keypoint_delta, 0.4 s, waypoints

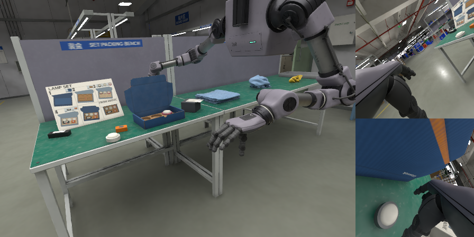R -273 302 1342, -37 92 9, -31 -3 -95, 71, tips 15 -12 123, 26 105 125, 5 44 74, -11 40 66, -27 38 59. L 137 300 530, -39 91 -12, 89 41 19, 96, tips 15 12 123, 26 -105 124, 5 -106 125, -16 -106 122, -40 -102 103. Base. Camera 410, -2 33 94, 100 7 0

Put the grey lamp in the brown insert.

R512521505504504490506501498t501501500i500500500m500500500r500500500l500500500 L500500500t500500500i500500500m500500500r500500500 B500500500
